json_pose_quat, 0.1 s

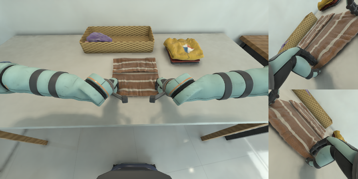R 522 -116 13, 8 0 -100, 100 5 8, 18, tips 13 26 103, 18 56 104, 3 58 104. L 520 88 13, 7 0 -100, -100 5 -7, 19, tips 13 -25 103, 18 -56 105, 3 -58 105. Base. Head 0 34. Camera 256 0 400, 58 0 -81, 0 -100 0
{"right": {"position": [0.522, -0.116, 0.013], "rotation": [0.026, 0.687, 0.725, 0.027], "gripper": 0.018, "thumb": [0.013, 0.026, 0.103], "index": [0.018, 0.056, 0.104], "middle": [0.003, 0.058, 0.104]}, "left": {"position": [0.520, 0.088, 0.013], "rotation": [0.026, -0.690, 0.723, -0.025], "gripper": 0.019, "thumb": [0.013, -0.025, 0.103], "index": [0.018, -0.056, 0.105], "middle": [0.003, -0.058, 0.105]}, "base": [0.000, 0.000, 0.000], "head": [-0.001, 0.600]}

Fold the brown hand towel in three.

{"right": {"position": [0.522, -0.115, 0.010], "rotation": [0.025, 0.687, 0.725, 0.027], "gripper": 0.003, "thumb": [0.014, 0.035, 0.101], "index": [0.017, 0.049, 0.103], "middle": [0.003, 0.054, 0.103]}, "left": {"position": [0.520, 0.088, 0.012], "gripper": 0.004, "thumb": [0.014, -0.034, 0.101], "index": [0.018, -0.049, 0.102], "middle": [0.003, -0.054, 0.103]}, "head": [-0.001, 0.601]}
